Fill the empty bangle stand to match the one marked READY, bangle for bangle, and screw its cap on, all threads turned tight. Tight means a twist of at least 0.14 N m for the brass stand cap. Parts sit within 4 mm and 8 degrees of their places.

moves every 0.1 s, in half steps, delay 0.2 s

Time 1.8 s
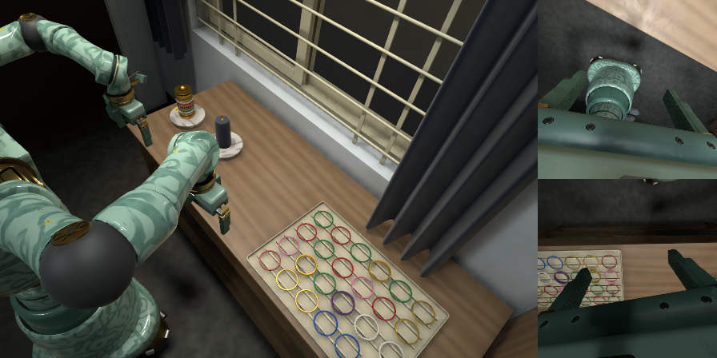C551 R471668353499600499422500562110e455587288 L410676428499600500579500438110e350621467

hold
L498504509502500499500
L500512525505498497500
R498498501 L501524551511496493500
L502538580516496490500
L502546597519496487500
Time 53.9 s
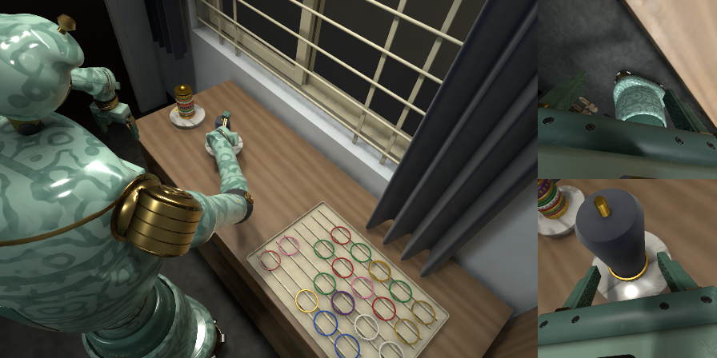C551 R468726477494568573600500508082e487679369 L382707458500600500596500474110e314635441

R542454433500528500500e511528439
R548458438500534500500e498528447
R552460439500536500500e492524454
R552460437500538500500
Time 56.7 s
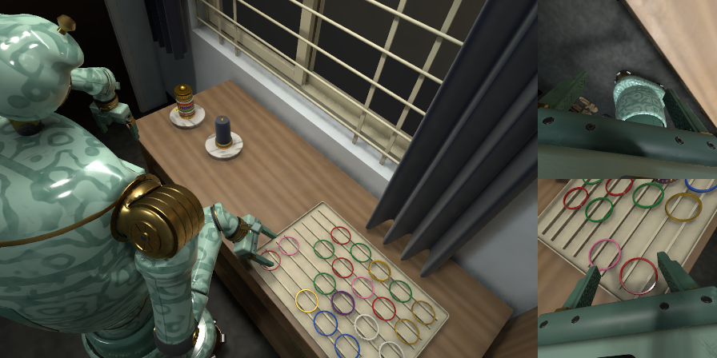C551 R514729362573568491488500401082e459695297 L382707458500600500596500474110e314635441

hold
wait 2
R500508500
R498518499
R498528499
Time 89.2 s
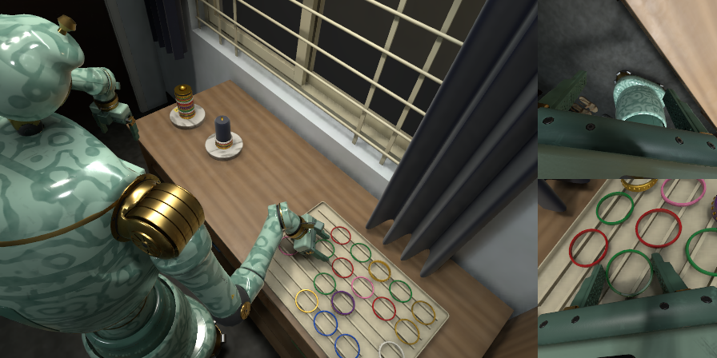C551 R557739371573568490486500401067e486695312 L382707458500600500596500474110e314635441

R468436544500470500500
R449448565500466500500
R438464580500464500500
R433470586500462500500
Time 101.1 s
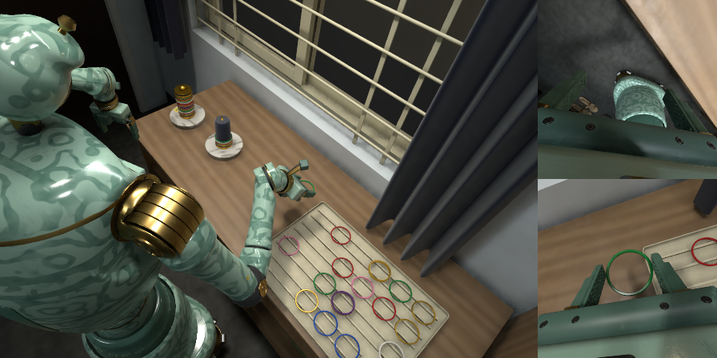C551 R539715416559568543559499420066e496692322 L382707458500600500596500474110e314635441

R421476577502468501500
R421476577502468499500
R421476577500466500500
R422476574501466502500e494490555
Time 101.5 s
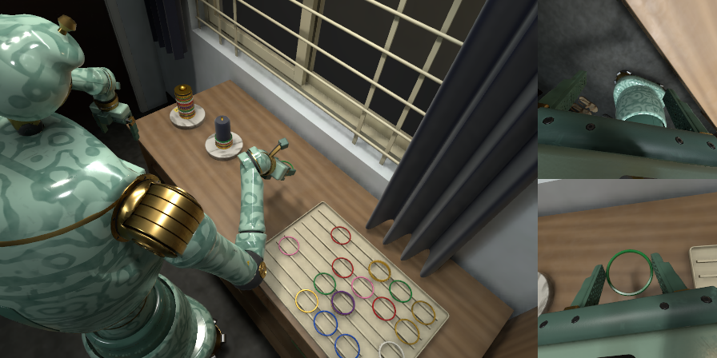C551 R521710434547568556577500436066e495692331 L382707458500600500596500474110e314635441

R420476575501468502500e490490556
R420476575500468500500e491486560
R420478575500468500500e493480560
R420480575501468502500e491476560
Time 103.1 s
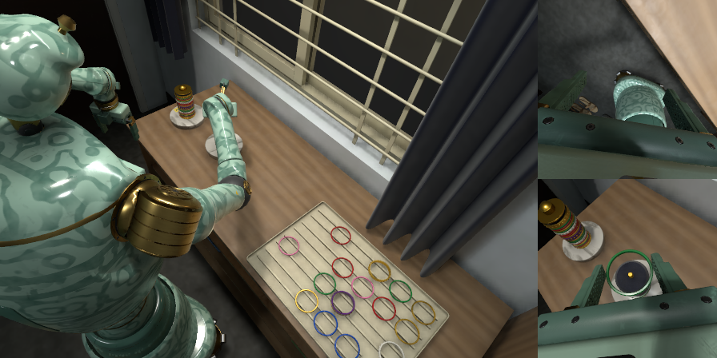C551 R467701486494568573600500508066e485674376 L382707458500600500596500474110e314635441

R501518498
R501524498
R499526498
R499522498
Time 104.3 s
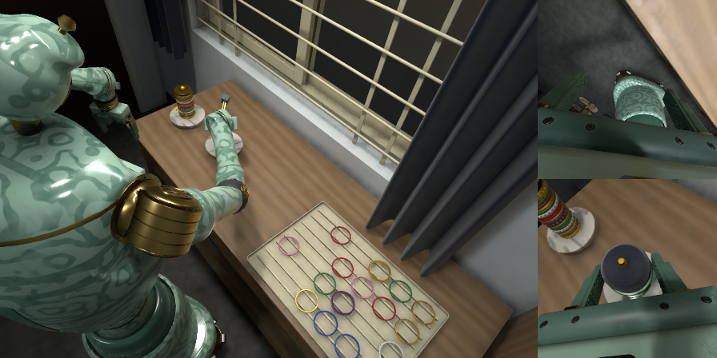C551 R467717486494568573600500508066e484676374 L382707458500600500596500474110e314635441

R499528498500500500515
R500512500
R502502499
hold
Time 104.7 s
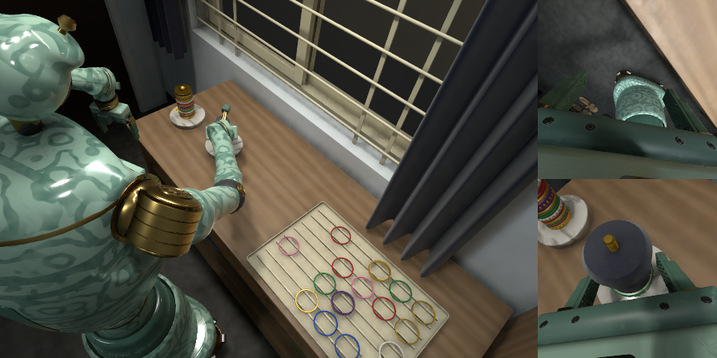C551 R467726485494568573600500508081e481676375 L382707458500600500596500474110e314635441

R501498496
R500490485
R503478470
R508464444
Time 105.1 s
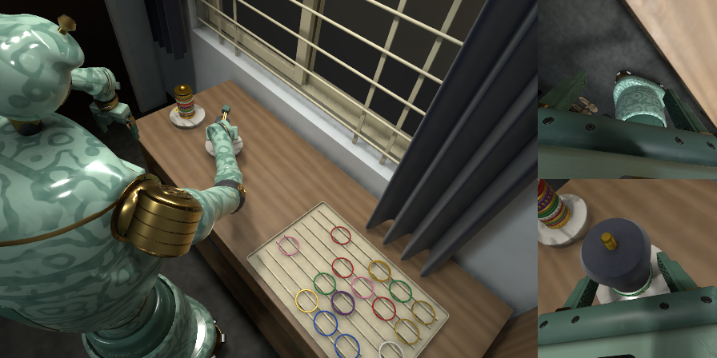C551 R467726485494568573600500508081e482677375 L382707458500600500596500474110e314635441

R513452424500502500500
R529450414500510500500
R546454414500518500500
R557460417500526500500
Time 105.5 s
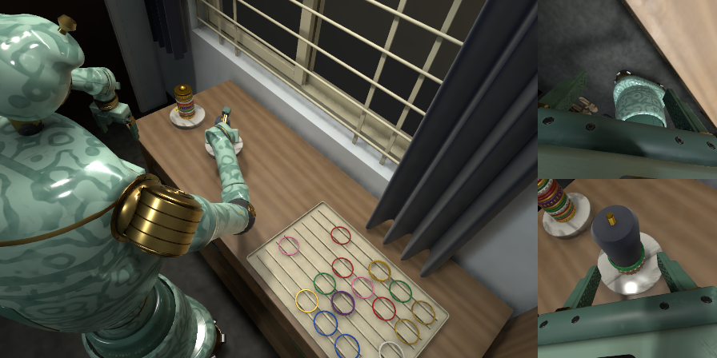C551 R469719474495568573600500507081e488683364 L382707458500600500596500474110e314635441

R566462419500534500500e509524433
R569462418500536500500e502524437
R569464416500536500500e499520440
R568470414498538501500
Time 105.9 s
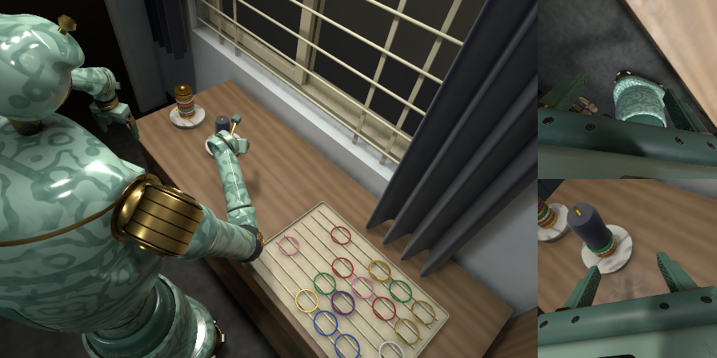C551 R482708453511568573599500485081e494689347 L382707458500600500596500474110e314635441

R567474410498538499500
R564482407499538498500
R562490403500538500500e485512434
R559500402500538500500e480512431
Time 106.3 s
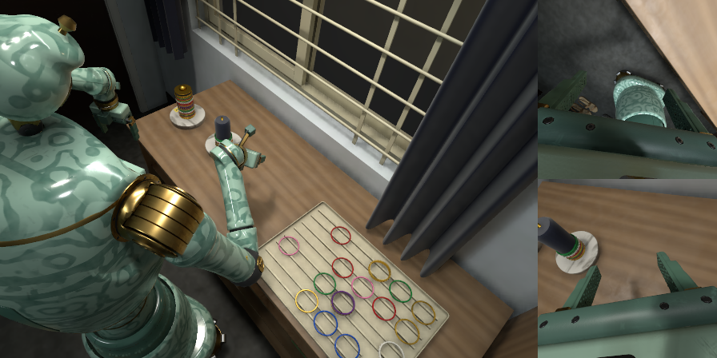C551 R496702434530568567591500459081e494692334 L382707458500600500596500474110e314635441

R556510399498538499500e479508427
R552518398498538499500e476502424
R547526397499538498500
R545532395499538498500
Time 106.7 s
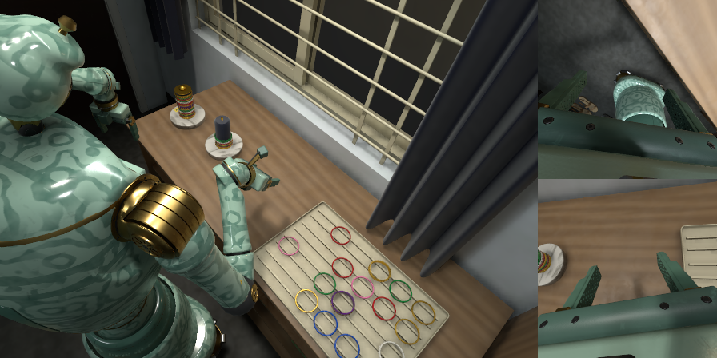C551 R509702412547568556577501436081e491694318 L382707458500600500596500474110e314635441

R543536396498538501500
R541536396498538501500
R539536395499538498500
R539538395499538498500
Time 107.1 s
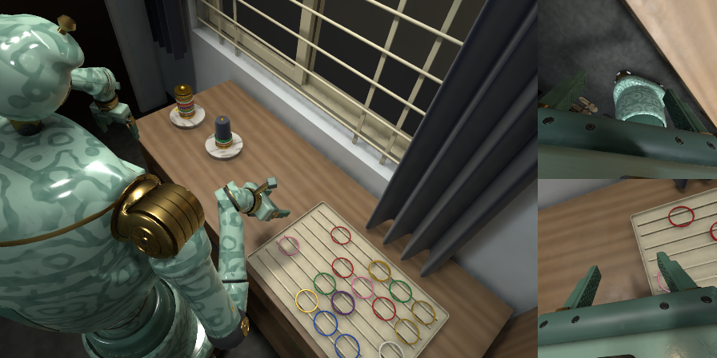C551 R518709390560568541556501417081e486692300 L382707458500600500596500474110e314635441

R539538395498538501500
R539538395498538501500
R539538395500538500500
R539538395498538499500
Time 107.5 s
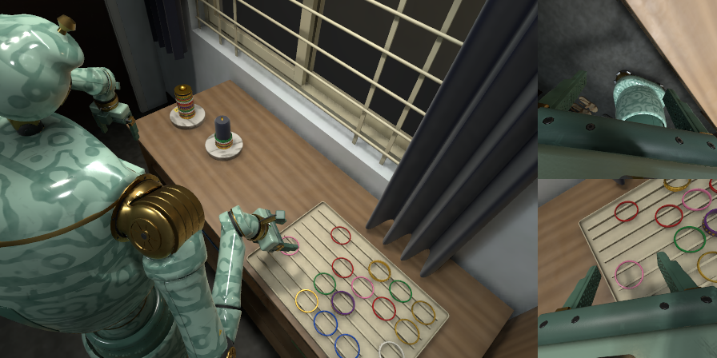C551 R526717367569568523531501405081e480688285 L382707458500600500596500474110e314635441

R539538395498538501500
R537536397500538500500
R535532404500536500500
R524526427498526501500
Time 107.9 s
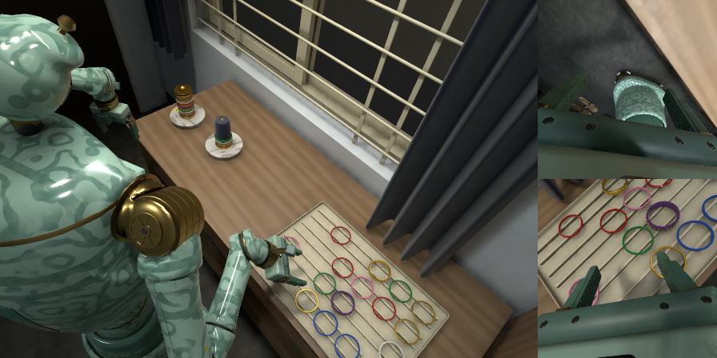C551 R535725344573568503504501400081e473683275 L382707458500600500596500474110e314635441

R516518450498516501500
R508508475500510500500
hold
hold
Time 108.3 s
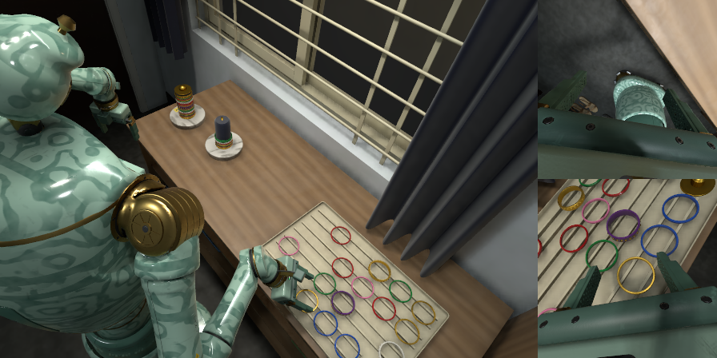C551 R540730331572568491487500401081e469680272 L382707458500600500596500474110e314635441

R499510498
R501520498
R501530498
R501538498
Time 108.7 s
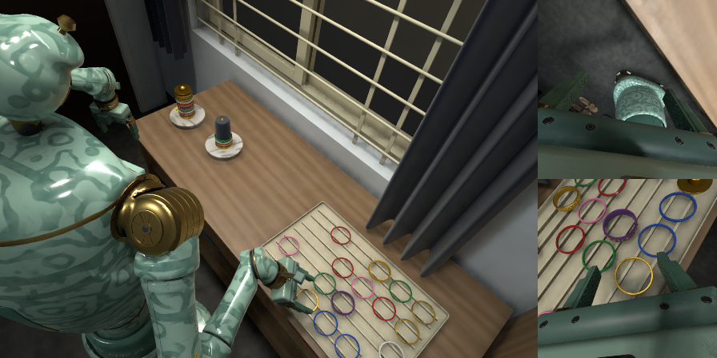C551 R540731330572568490486500401081e469681272 L382707458500600500596500474110e314635441

R501532498
R500522500
R498512501
R498508501
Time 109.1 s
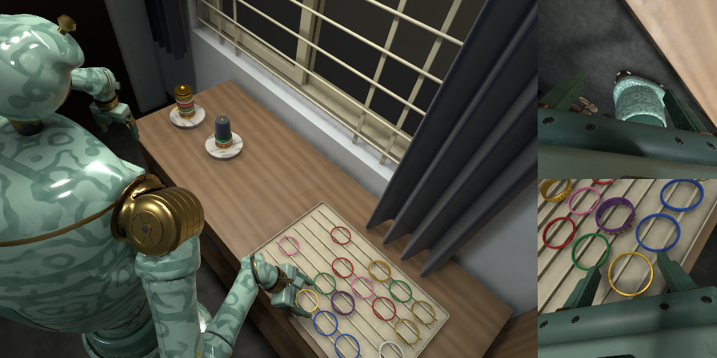C551 R540739330572568490485500401081e470681273 L382707458500600500596500474110e314635441

hold
hold
R499498498500500500484
hold
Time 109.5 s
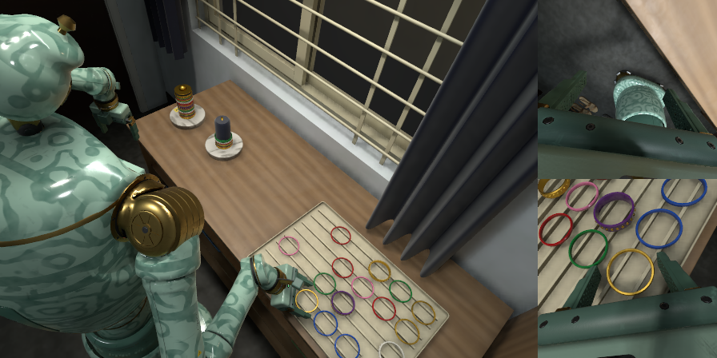C551 R540740330572568490486500401081e470682273 L382707458500600500596500474110e314635441

hold
R500500500500500500497
R500498500500498500500
R500482500500494500497
R499464504500490500497
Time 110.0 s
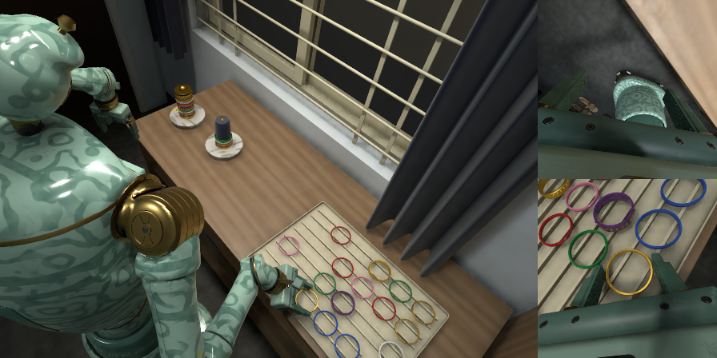C551 R540740330572568490486500401067e470682273 L382707458500600500596500474110e314635441

R488448526500482500497
R476440552499474498497
R464452578499470498497
R458468594500468500500
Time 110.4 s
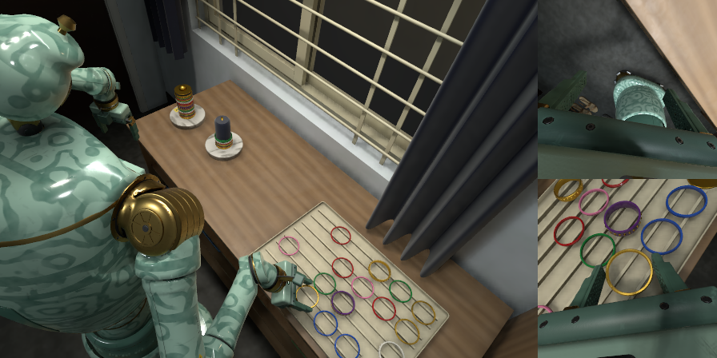C551 R539733332573568496494500400067e471678270 L382707458500600500596500474110e314635441

R455476603500468500500
R453478603500468500500
R453476603500468500500
R453476603500466500500
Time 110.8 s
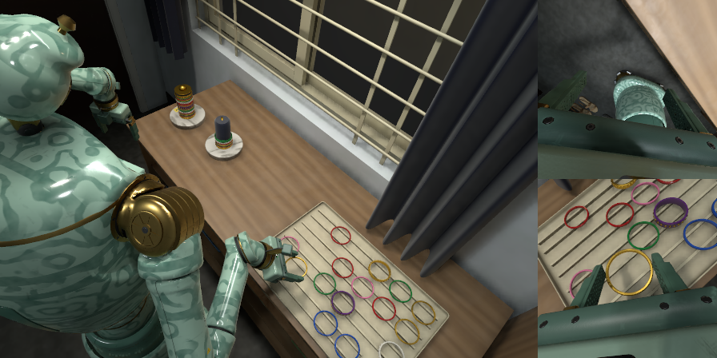C551 R531725349572568511515500401067e475682274 L382707458500600500596500474110e314635441

R453478603501466502500
R452478601502468501500
R452476601502468501500
R453476603500466500500
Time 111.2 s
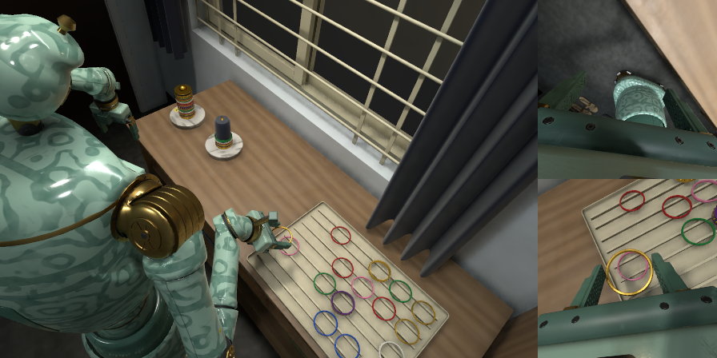C551 R520720374567568530541499409067e479688286 L382707458500600500596500474110e314635441

R453478603500466500500
R451478604502468501500e510520578
R450476602501468502500e509516580
R450476602501466502500e511508582
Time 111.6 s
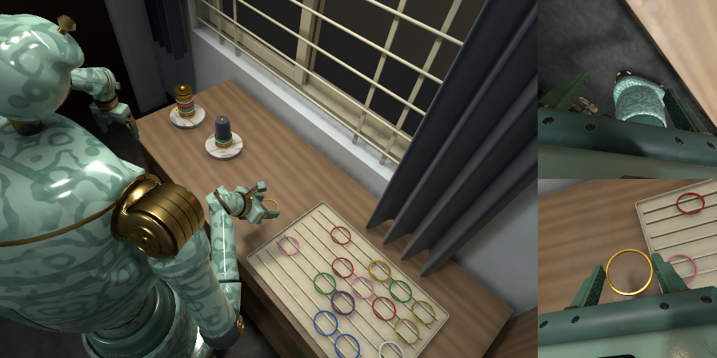C551 R509715397558568545562499422067e483694302 L382707458500600500596500474110e314635441

R450476602502466501500
R450476602502466501500
R450476602501466502500
R450476602501468502500
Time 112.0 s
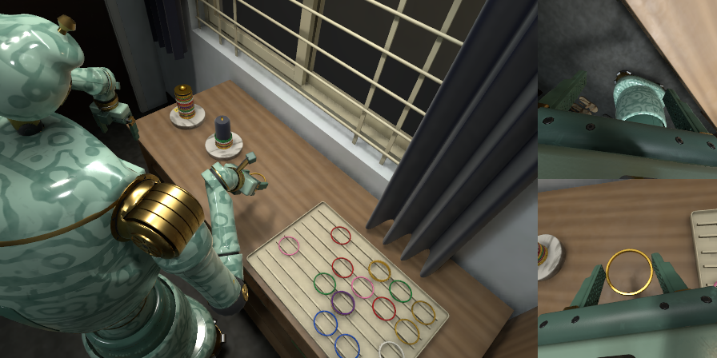C551 R499710419545568558579499439067e485696320 L382707458500600500596500474110e314635441

R452476599500468500500
R450474600501466502500
R450478600501466502500e505472583
R450480602502468501500e501468582
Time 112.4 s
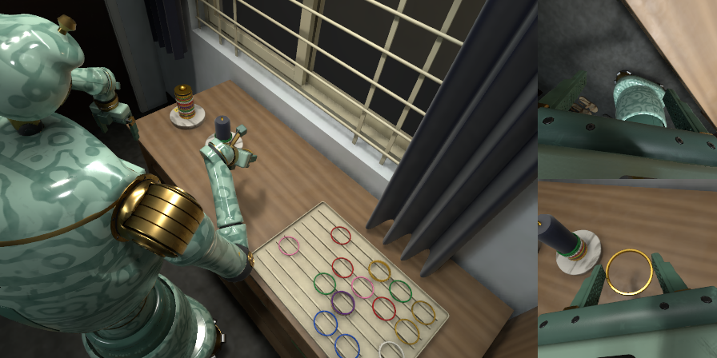C551 R488705441530568567592499460067e488693339 L382707458500600500596500474110e314635441

R450484602502468501500e503460582
R450490600501468502500e500454581
R451494596501468502500e494450578
R453496591501470502500e488450573
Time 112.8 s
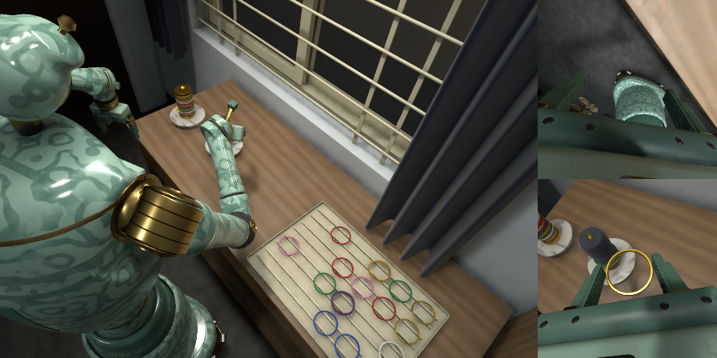C551 R478701464512568572599499484067e489686358 L382707458500600500596500474110e314635441

R464498569502476501500
R476500543502484501500
R491498521
hold
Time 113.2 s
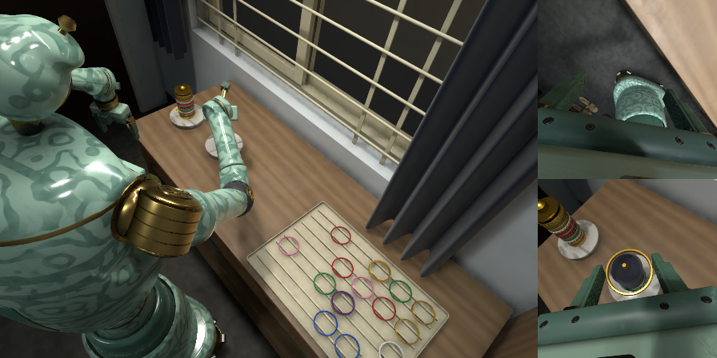C551 R468701483497568573600500505067e487676374 L382707458500600500596500474110e314635441

hold
hold
R499510498
R499520498
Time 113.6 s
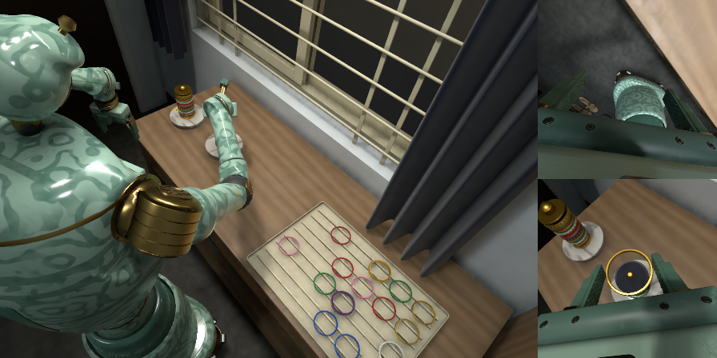C551 R467700486494568573600500508067e486674376 L382707458500600500596500474110e314635441

R499526498
R499528498
R499524498
R499518498
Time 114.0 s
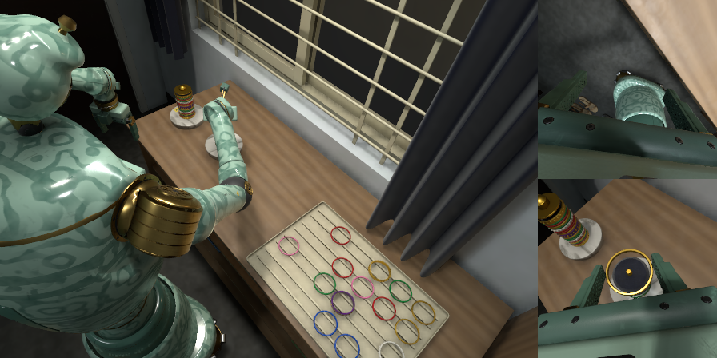C551 R467705485494568573600500508067e486675375 L382707458500600500596500474110e314635441

R499516498
R500518500
R500530500
R499544498
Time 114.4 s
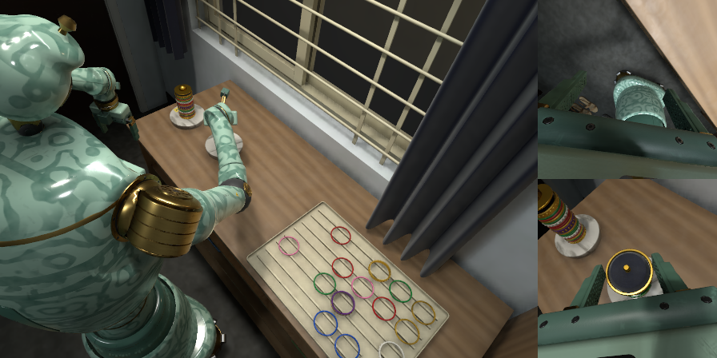C551 R467710485494568573600500508067e486675375 L382707458500600500596500474110e314635441

R499556498
R500560500
R500544500
R499526498500500500514
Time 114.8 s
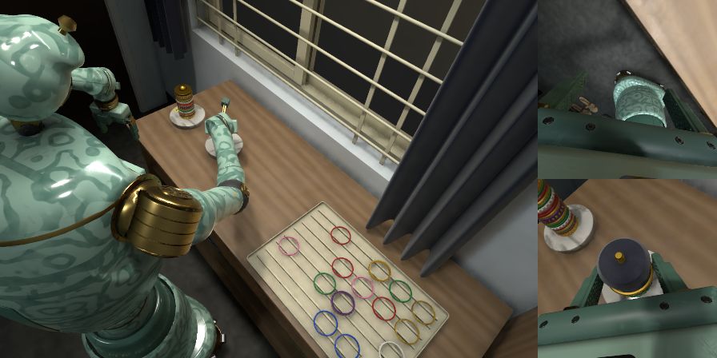C551 R467721485494568573600500508067e484676374 L382707458500600500596500474110e314635441

R501512498
hold
hold
R499498498
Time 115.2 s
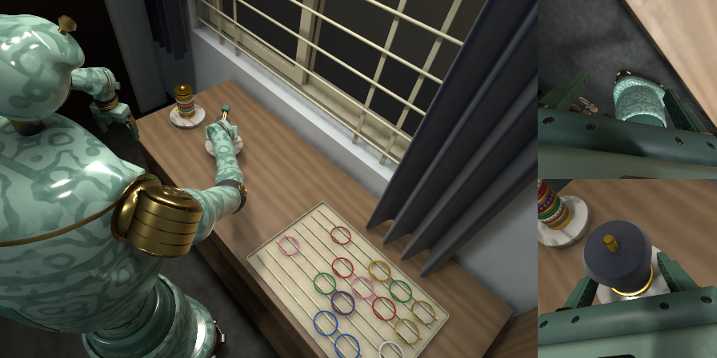C551 R467726485494568573600500508081e482676375 L382707458500600500596500474110e314635441

R500490485
R503480470e514522467
R507466447e526532448
R512456427500502500503e536536431
R527466412500506500500e537536422
